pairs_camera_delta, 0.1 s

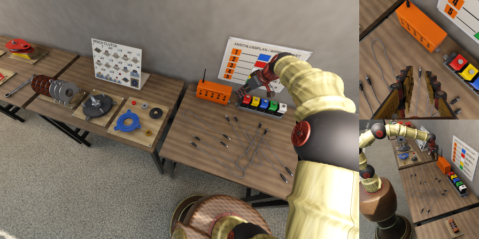R 341 -145 840, -16 22 96, 89 -39 24, 25. Base. Camera 929, 0 -52 -85

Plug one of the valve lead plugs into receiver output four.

position x=+0 y=+4 z=+7 | base forward=+0 left=+0 turn_left=+0.0
